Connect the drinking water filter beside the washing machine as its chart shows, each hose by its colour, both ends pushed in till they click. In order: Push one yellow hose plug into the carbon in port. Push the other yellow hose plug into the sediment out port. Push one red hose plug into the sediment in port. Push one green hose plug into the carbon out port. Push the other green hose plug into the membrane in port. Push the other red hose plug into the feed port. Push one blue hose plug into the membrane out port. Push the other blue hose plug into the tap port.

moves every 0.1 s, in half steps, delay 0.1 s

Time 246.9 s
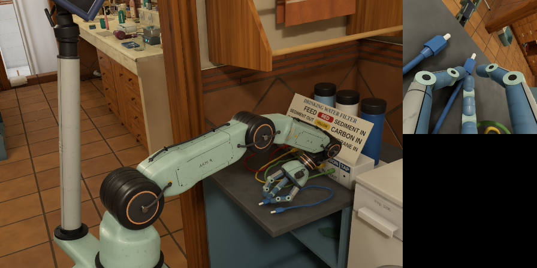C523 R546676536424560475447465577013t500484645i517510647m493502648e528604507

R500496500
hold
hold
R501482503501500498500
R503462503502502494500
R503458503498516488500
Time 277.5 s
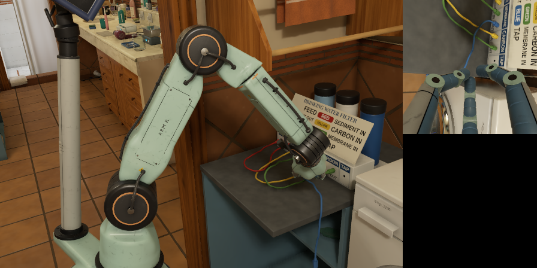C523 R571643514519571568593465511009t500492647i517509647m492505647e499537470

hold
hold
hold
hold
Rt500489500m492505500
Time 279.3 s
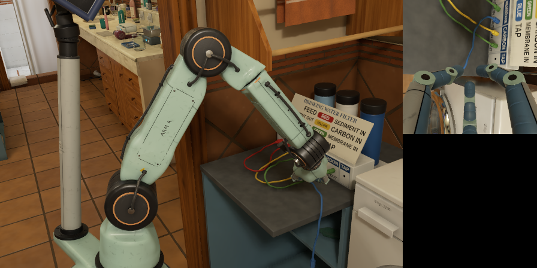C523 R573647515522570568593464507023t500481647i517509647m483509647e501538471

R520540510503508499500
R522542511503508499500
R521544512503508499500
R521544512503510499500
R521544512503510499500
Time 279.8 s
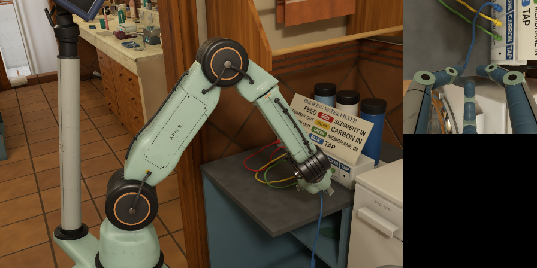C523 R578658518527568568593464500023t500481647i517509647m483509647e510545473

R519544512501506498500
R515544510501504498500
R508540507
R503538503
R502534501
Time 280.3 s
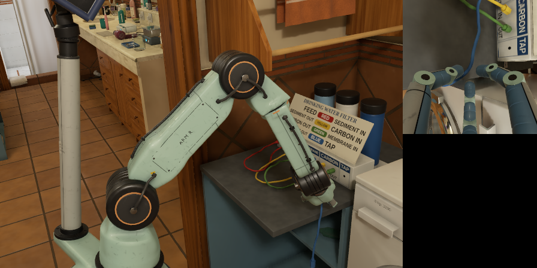C523 R583670522531567568593463494023t500481647i517509647m483509647e519554476

R500526500
R500514500
hold
hold
hold
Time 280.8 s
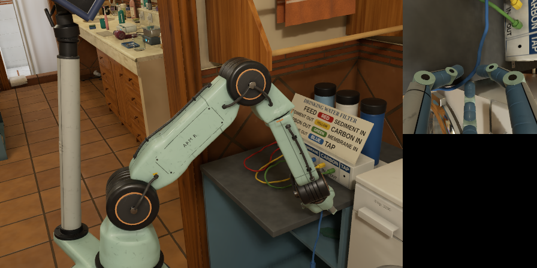C523 R583675522531567568593463494023t500481647i517510647m483509647e522558477

hold
hold
hold
hold
hold
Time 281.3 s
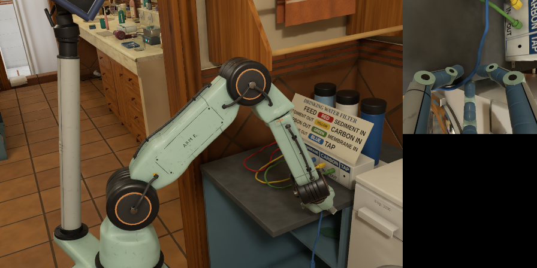C523 R583675522531567567593463494023t500481647i517510647m483509647e522558477

hold
hold
hold
hold
hold
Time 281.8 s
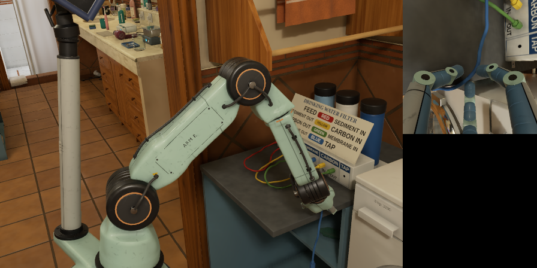C523 R583675522531567567593463494023t500481647i517510647m483509647e522558477

hold
hold
hold
hold
hold
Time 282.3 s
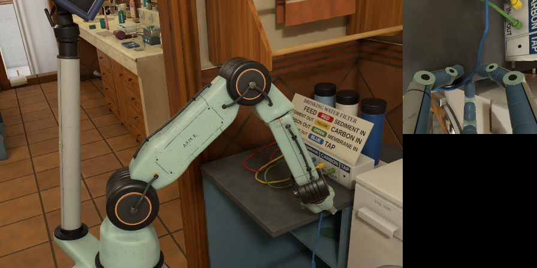C523 R583675522531567567593463494023t500481647i517510647m483509647e522558477

hold
hold
hold
hold
hold
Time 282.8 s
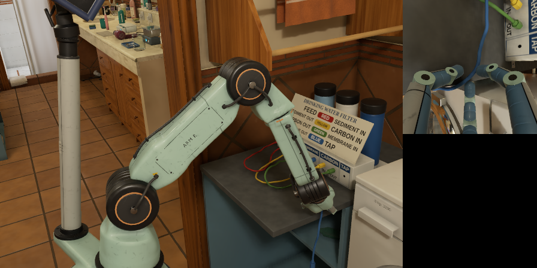C523 R583675522531567567593463494023t500481647i517510647m483509647e522558477

hold
Ri502501500
Ri510506500
Ri510506500
Ri510506500
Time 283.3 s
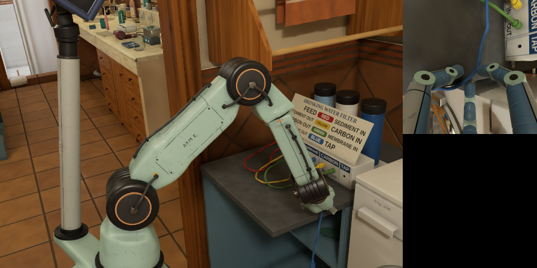C523 R583675522531567567593463494025t500481647i520511647m483509647e522558477

hold
hold
hold
hold
hold
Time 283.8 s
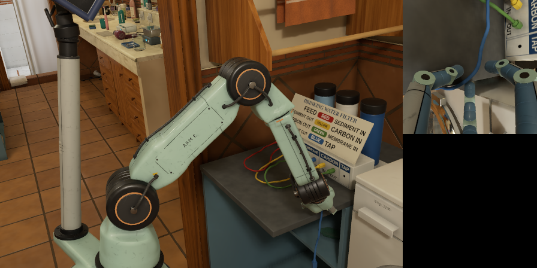C523 R583675522531567567593463494032t500481647i529517647m483509647e522558477

hold
R502502505500494500500
R505502509500488500500
R505500510500488500500
R505498510500488500500
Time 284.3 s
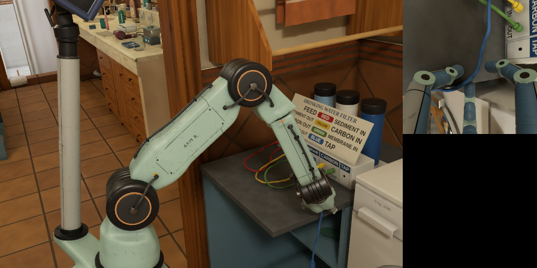C523 R583676523528567569593463498032t500481647i530517647m483509647e523559477

R502500507500492500500
hold
hold
hold
Rt500515498m511494498
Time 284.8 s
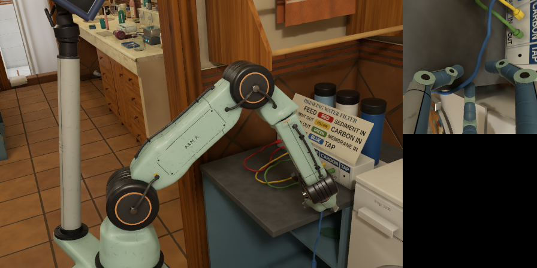C523 R584676524524567570593463504032t500481647i530517647m483509647e524560477

hold
Rm511494497
Rt500504499
hold
hold
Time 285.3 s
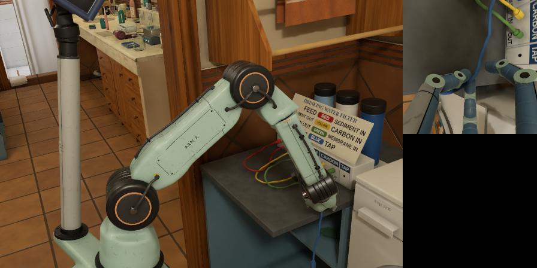C523 R584676524524567570593463504018t500493646i530517647m492505646e524560477

hold
hold
hold
R497490501
R496478505
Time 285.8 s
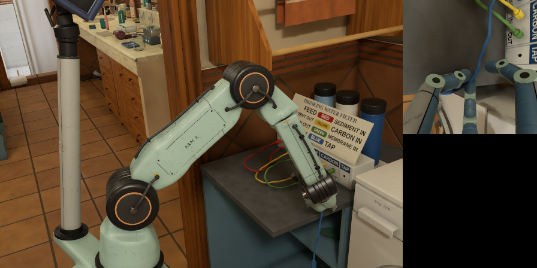C523 R584676524524567570593463504018t500494646i530517647m492505646e524560477

R493468506
R493464508
R494460509
R494456509
R493452508
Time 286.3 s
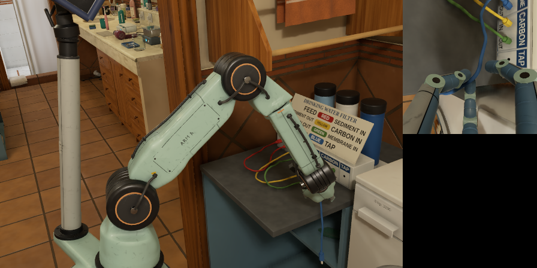C523 R582667526524567570593463504018t500494646i530517647m492505646e518554477

R492450510
R493448512497498501500
R492448514
R492448516499500502500
R488450519499500502500
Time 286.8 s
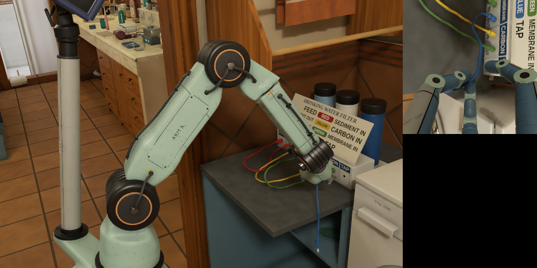C523 R580653529524568569593463505018t500494646i530517647m492505646e509546476

R487452523497500501500
R486454525
R486458525
R487464523
R487468523497500501500
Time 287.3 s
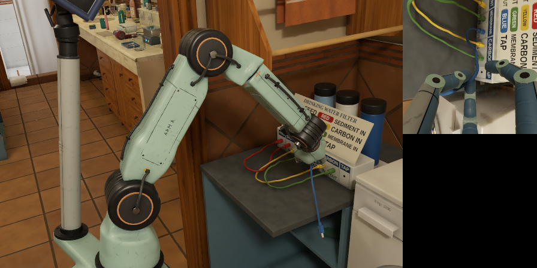C523 R577641535523569568593464505017t500494646i530517647m492505646e500539477

R485472522
R486474520
R489482517
R494490509497500501500
hold
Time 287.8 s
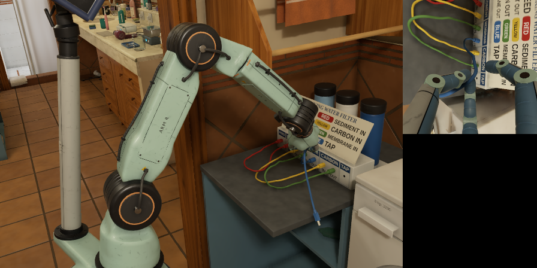C523 R573633540523570567593464505017t500493646i530517647m492505646e494536477

hold
hold
R507492503
R512486507
R514482508
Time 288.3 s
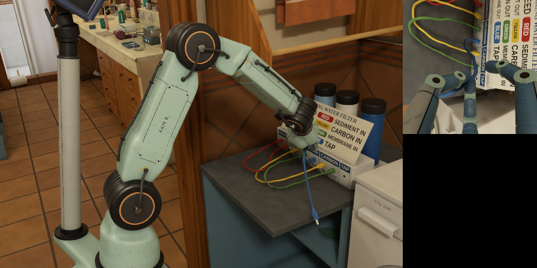C523 R574633541523571567593465505017t500493646i530517647m492505646e494536477

R513482510
R505482515501498498500
R496484522
R489488528500498500500
R483492532
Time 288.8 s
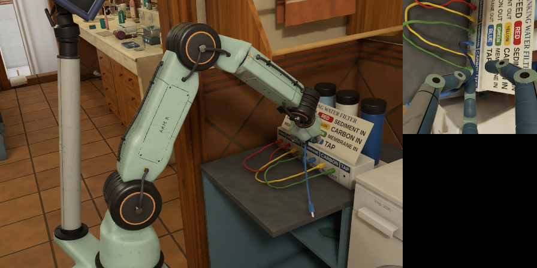C523 R576628545523571567593464506017t500493646i530517647m492505646e494536478

R481498531502498501500
R481504527500496500500
R480510522
R482512519
R483512517
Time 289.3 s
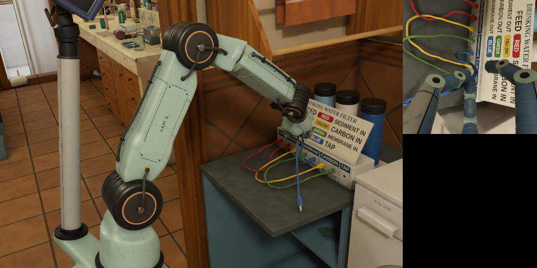C523 R571628553521571567593464508017t500493646i530517647m492505646e493536480

R487512512
R491508507
hold
hold
R501500498500498500500
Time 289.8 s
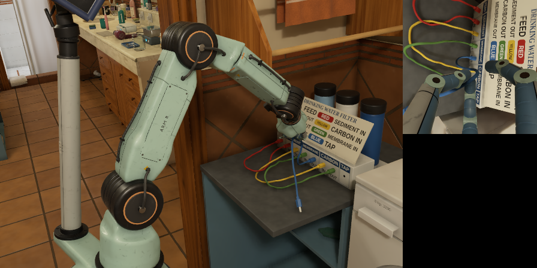C523 R568631556521571567593464508017t500493646i530517647m492505646e492536481

hold
hold
R506498511
R512496524
R512496529500498500500
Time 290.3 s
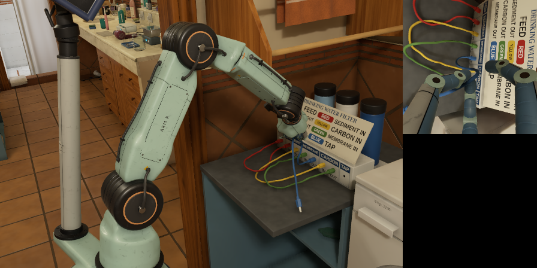C523 R568630556520571568593464509017t500493646i530517647m492505646e493536481

R507498526
R494500521502496501500
R479502515502494501500
R465506508500494500500
R452510501500492500500
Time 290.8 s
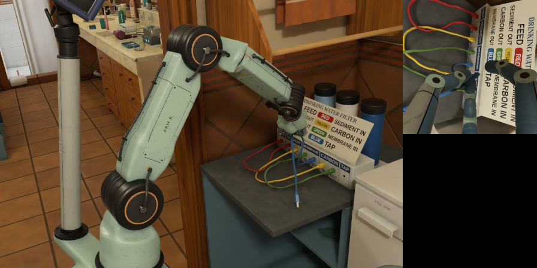C523 R568630563518571569593465512017t500493646i530517647m492505646e494538483

R448514495500492500500
R450518491500492500500
R456520487500492500500
R464522484500492500500
R470526484500492500500
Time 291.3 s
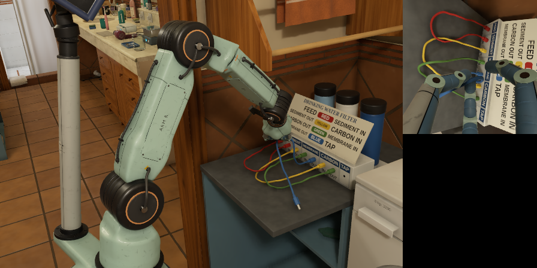C523 R554634561513571570592464518016t500494646i530517647m493505646e490535482

R474528485500492500500
R474532485500492500500
R476532484499494502500
R480532486499494502500
R483532489500496500500
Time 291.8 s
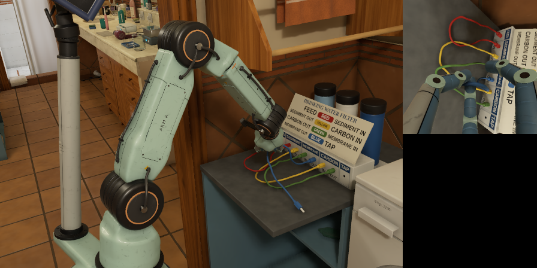C523 R547642557508570570590465525015t500494645i530517647m494504645e490535482

R486528492500496500500
R488522493
R493512495
hold
hold
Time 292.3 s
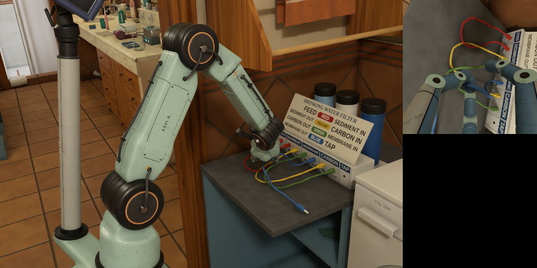C523 R543649555506570571589465527015t500494646i530517647m494504645e493537483

hold
hold
R494502509498498499500
R487502516496498499500
R482502523496500500500
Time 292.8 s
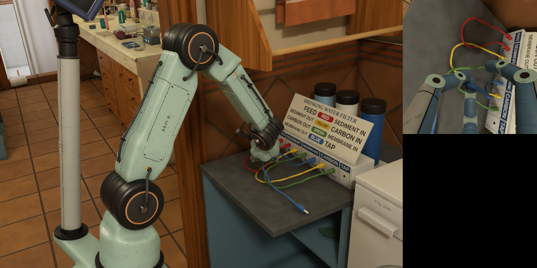C523 R543649555506571570589465528016t500494646i530517647m494505645e492537484

R481504527496500500500
R485506522496500500500
hold
R499500502
hold
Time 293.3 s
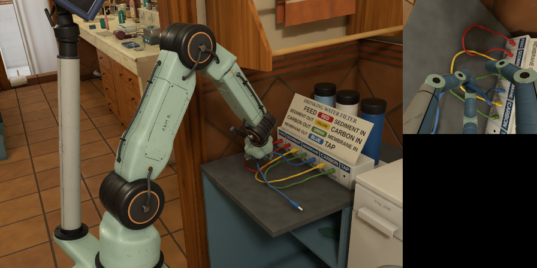C523 R539650561506573568589466530016t500494646i530517647m494505645e491537486

R497502501
R491506507
R485510511497500501500
R481516516496500500500
R480518518496500500500
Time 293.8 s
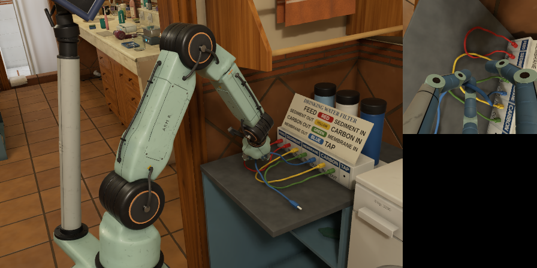C523 R536652562505574567589467530016t500494646i530517647m494505645e491538487

R487510510
hold
hold
R500500500
R496508505498500499500
R487524512496500500500
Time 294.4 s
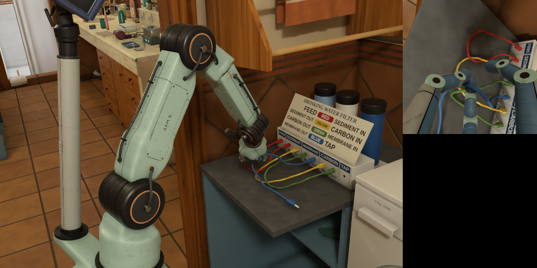C523 R534654564505575566589467531016t500494646i530517647m494505645e491538488

R480534518493500502500
R479536520493500502500
R483526515496500500500
hold
R497502501
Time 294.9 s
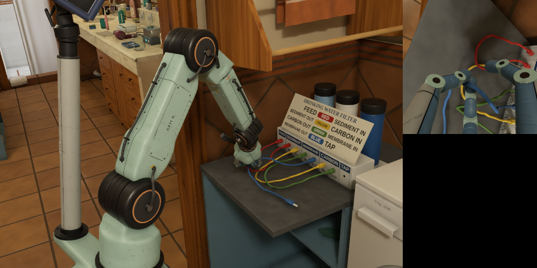C523 R530661568505579562590469532016t500494646i530517647m494505645e492542494

hold
hold
Rt500487500m491504500
Rt500488499
Rt500486500m491504500
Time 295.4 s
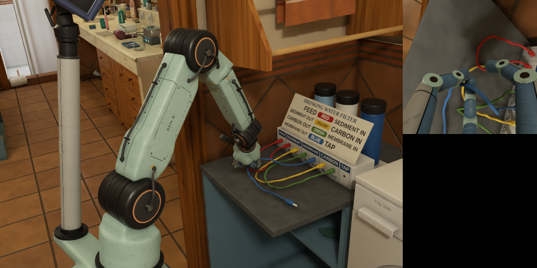C523 R530662569505579562589469532023t500488646i530517647m490506645e492542494

Rt500482501m489506501
Rt500485501m488506501
Rt500490501m487507501
hold
hold
